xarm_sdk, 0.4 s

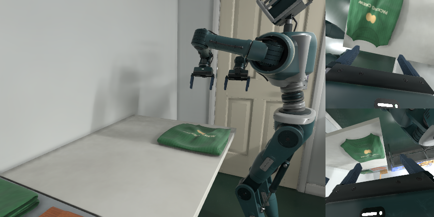R 260 17 1025, -14 66 -74, -98 -20 1, 110. L 435 121 1030, -10 43 -90, 98 21 -1, 110. Base. Camera -183 1278 1226, 60 -76 -24, -79 -62 -1
right.set_servo_cartesian([260.2, 17.4, 1025.5, 179.3, 42.7, -78.9])
right.set_gripper_position(849)
left.set_servo_cartesian([434.9, 120.7, 1029.7, -179.7, -26.3, 101.9])
left.set_gripper_position(847)
base.move(0.0, 0.0, 0.0)

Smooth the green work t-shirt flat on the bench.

finish()
